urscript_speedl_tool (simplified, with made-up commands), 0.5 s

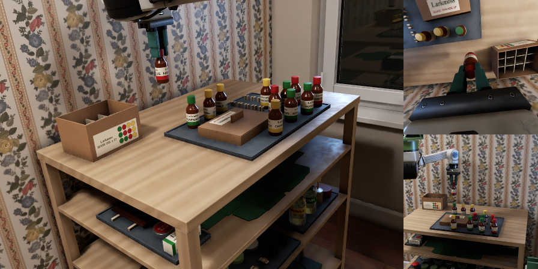R -136 178 1078, 0 100 0, -61 0 -79, 23. Base. Camera 412, -3 38 92, 100 8 0

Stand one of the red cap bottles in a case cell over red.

speedl(in_tool([-0.099, 0.205, 0.000, 0.00, 0.00, 0.00]), a=5)
rq_move(255)
set_base([0.000, 0.000, 0.000])
